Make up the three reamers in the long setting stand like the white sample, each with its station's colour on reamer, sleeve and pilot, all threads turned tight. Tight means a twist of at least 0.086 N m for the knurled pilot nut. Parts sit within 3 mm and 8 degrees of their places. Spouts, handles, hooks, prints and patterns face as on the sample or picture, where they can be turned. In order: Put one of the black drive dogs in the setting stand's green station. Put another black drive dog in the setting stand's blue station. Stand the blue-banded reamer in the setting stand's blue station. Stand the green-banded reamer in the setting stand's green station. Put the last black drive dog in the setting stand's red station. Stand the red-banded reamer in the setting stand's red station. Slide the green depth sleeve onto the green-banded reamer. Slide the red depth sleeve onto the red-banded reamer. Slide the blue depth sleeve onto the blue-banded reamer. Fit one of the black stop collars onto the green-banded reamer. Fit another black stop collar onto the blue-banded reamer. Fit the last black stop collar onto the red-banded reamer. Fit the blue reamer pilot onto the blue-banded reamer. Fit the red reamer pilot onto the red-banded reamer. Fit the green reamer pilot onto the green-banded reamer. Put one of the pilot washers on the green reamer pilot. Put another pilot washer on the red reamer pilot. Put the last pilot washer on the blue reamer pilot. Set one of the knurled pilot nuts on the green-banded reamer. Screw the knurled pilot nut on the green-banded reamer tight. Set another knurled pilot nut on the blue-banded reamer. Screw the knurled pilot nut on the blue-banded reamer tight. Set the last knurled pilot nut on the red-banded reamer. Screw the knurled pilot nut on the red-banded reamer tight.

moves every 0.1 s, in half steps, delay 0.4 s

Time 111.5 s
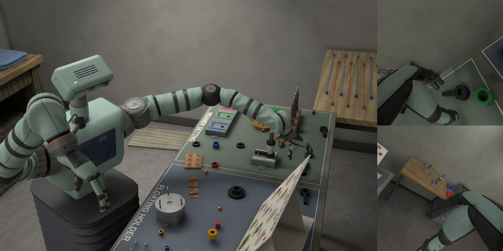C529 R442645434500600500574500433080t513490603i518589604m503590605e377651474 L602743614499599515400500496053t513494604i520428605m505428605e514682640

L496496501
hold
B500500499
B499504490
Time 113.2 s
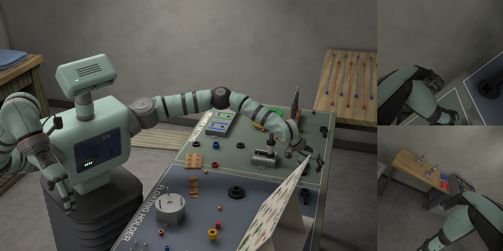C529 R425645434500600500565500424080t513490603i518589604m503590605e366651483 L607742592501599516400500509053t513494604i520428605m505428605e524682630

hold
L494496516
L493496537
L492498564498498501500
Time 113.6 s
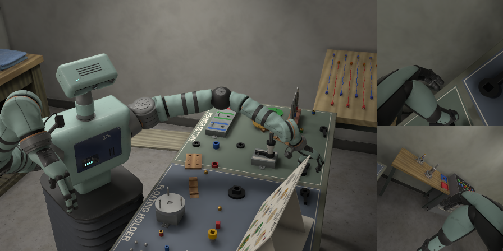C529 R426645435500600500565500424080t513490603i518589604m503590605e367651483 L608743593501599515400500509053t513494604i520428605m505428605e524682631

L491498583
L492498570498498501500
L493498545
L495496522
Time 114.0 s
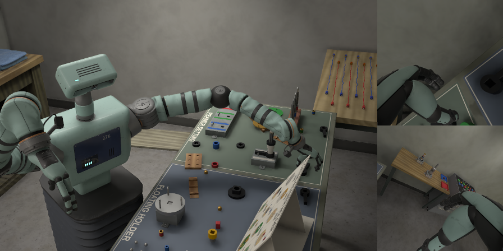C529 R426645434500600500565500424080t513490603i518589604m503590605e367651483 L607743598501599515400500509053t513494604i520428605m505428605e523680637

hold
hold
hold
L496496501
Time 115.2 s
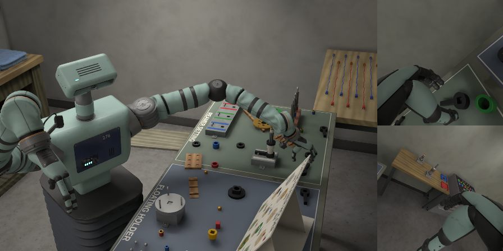C529 R426645435500600500565500424080t513490603i518589604m503590605e367651483 L606745611501599514400500507050t513492604i520429605m505429605e521680645

L497524505
L497512503
L496502501
hold
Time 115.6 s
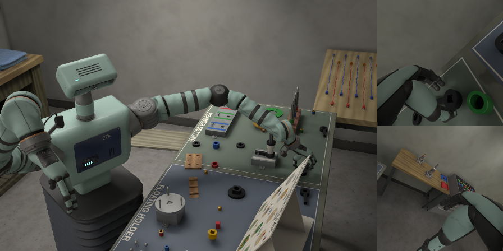C529 R426645435500600500565500424080t513490603i518589604m503590605e367651483 L607755613501599514400500507044t513489604i520432605m505431605e522685642

hold
hold
Lt500495500i500505500m500505500
hold
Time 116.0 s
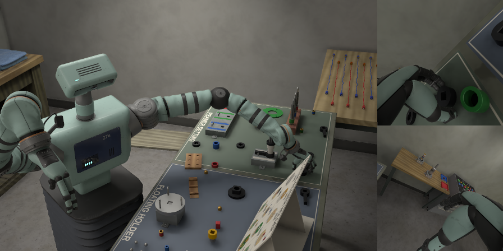C529 R426645435500600500565500424080t513490603i518589604m503590605e367651483 L607759613501599514400500507046t513490604i520431605m505431605e523687642

Lt500495500i500505500m500505500
Lt500496500i500505500m500505500
Lt500496500i500505500m500505500
Lt500496500m500505500
Lt500501500i500499500m500505500
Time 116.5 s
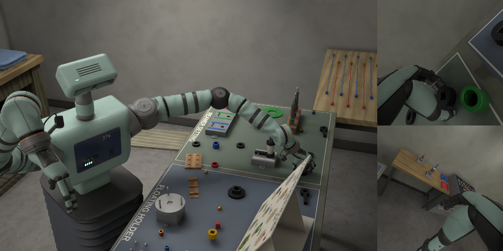C529 R426645435500600500565500424080t513490603i518589604m503590605e367651483 L607759613501599514400500507037t513486604i520436605m505436605e523687642

Lt500496500i499502500m500502500
Lt501488498i499506499m500505498
Lt502479495i499510498m500507497
Lt501484496i499507498m500506497
Lt501483496i499509498m500508497
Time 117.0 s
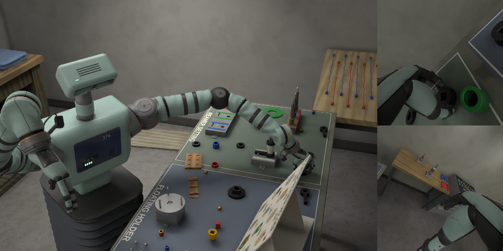C529 R426645435500600500565500424080t513490603i518589604m503590605e367651483 L607759613501599514400500507032t513484605i520439605m505441606e523687642

hold
Lt501483496
hold
L498484501t501482495i499510498m499509497
L498462501
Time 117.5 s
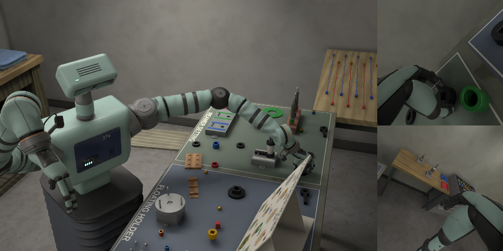C529 R426645435500600500565500424080t513490603i518589604m503590605e367651483 L607759613501599514400500507029t513482604i520440605m506441605e523687642

L493444496500496500500t502481495
Re502500501 L485436490500488500500m500510497e496468499
L476428479500480500500t502479494i498512497
L467416469500472500500m500511496
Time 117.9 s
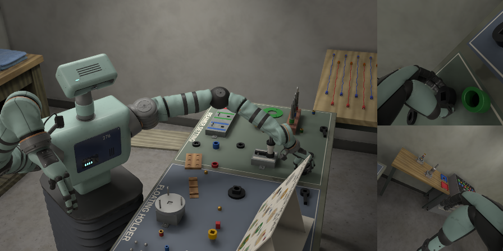C529 R426645435500600500565500424080t513490603i518589604m503590605e367651483 L608758613501599514400500507029t513482604i520440605m505441605e523687642

L463408462500466500500t502478494
L463404460500462500500
L463404460500462500500
L461404461502464499500
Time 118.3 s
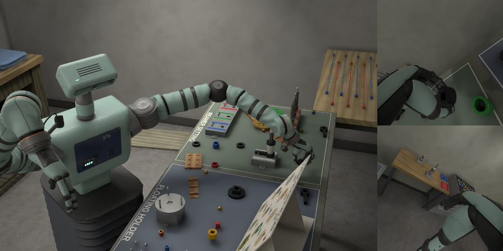C529 R426645435500600500565500424080t513490603i518589604m503590605e366651483 L603742609499599514400500493029t513482604i520440605m505441605e521678643

L466416465502468501500
L475438476501476502500
L483462484500486500500e499482471
hold
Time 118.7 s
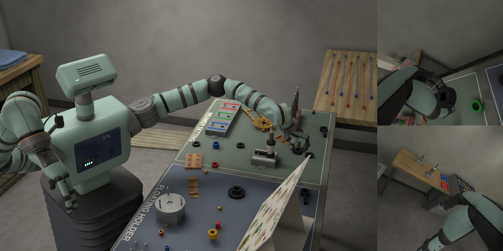C529 R426645435500600500565500424080t513490603i518589604m503590605e366651483 L596722600496599513406501466029t513482604i520440605m505441605e520671639

L496492499
hold
hold
hold
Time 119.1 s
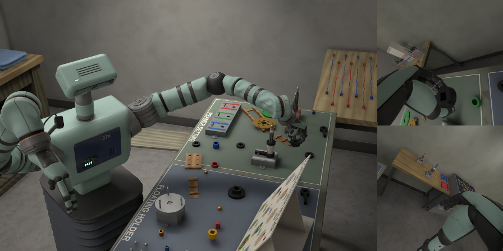C529 R426645435500600500565500424080t513490603i518589604m503590605e366651483 L593713597494599512411500455029t513482604i520440605m505441605e520667634

hold
B500501506
B499502516
B499503528
B499504539
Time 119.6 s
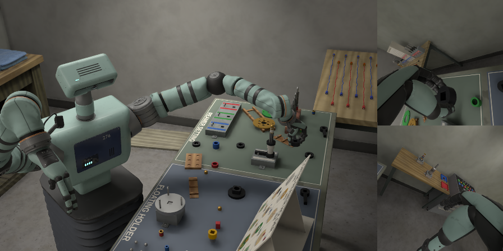C529 R426645435500600500565500424080t513490603i518589604m503590605e366651483 L593713597494599512411500455029t513482604i520440605m505441605e520667634

L499498504 B498505548
B498507557
B498508565
B497508570
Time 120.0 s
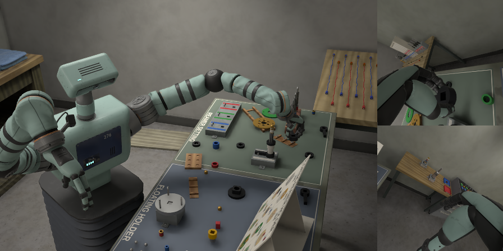C529 R436645437500600500570500428080t513490603i518589604m503590605e372651483 L593713609493599512414500450029t513482604i520440605m505441605e519667641

B497508574
B497508577
B497508578
B497509577
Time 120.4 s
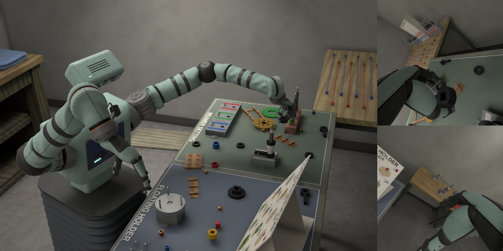C529 R471645453500600500583500444080t513490603i518589604m503590605e400651484 L588714654491599510426500433029t513482604i520440605m505441605e508667671

B497509573
B497508569
B498507562
B498506554
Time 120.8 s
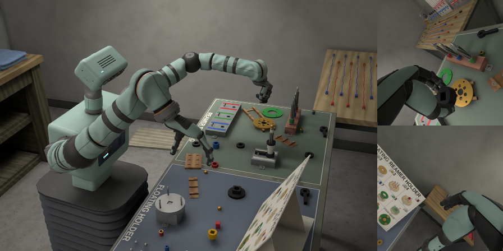C529 R504645479500600500594500465080t513490603i518589604m503590605e428651492 L571713702489599508444500417029t513482604i520440605m505441605e489667699

B498505546
B499504536
B499502524
B499501512
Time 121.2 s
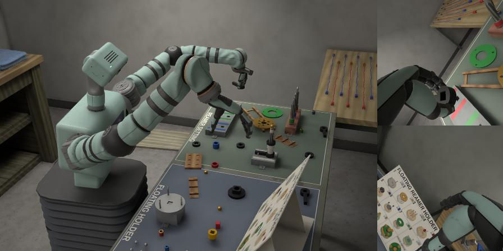C529 R527645506500600500599500484080t513490603i518589604m503590605e450651504 L550714737487599505461500408029t513482604i520440605m505441605e470667718

hold
hold
hold
hold
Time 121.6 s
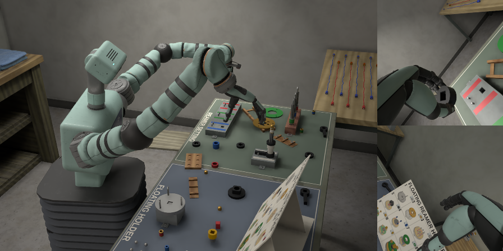C529 R534645518500600500600500492080t513490603i518589604m503590605e458651510 L539714750487599504468500405029t513482604i520440605m505441605e460667725

hold
hold
hold
hold
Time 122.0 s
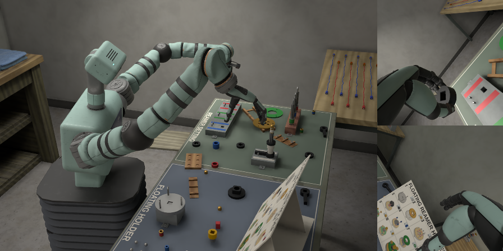C529 R534645517500600500600500492080t513490603i518589604m503590605e458651510 L539713750487599505468500405029t513482604i520440605m505441605e461667725

L497508488500494500500
L498524478500486500500
L499544465500476500500
L500562452500468500500
L501570448500464500500
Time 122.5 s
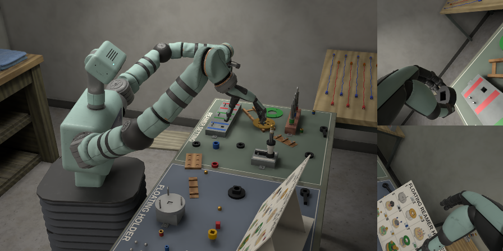C529 R534645518500600500600500492080t513490603i518589604m503590605e458651510 L539714750487599504469500405029t513482604i520440605m505441605e461667725

L498572447500462500500
L498570447500462500500
L497564451500464500500
L498550461500472500500
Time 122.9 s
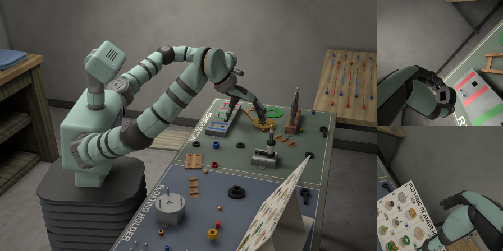C529 R534645518500600500600500492080t513490603i518589604m503590605e458651510 L539726741487599502488500401029t513482604i520440605m505441605e468671720

L497532474500482500500
L496512486500492500500
hold
hold
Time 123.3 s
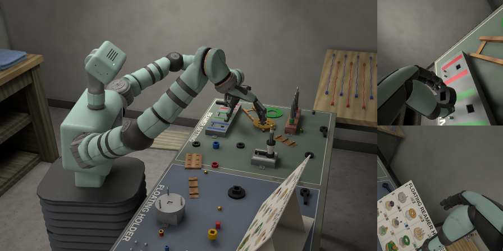C529 R534645517500600500600500492080t513490603i518589604m503590605e458651510 L540742730486599498516500401029t513482604i520440605m505441605e477677712

hold
L498496499
hold
L498496501
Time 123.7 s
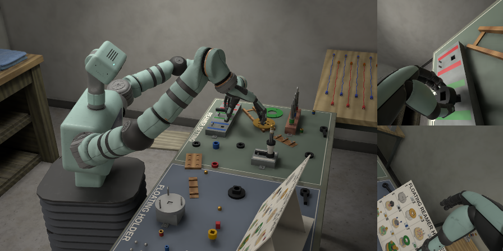C529 R534645517500600500600500492080t513490603i518589604m503590605e458651510 L540745728486599497521500402029t513482604i520440605m505441605e478678711

L498496501
hold
hold
L496502501501498502500
L496508501499498504500
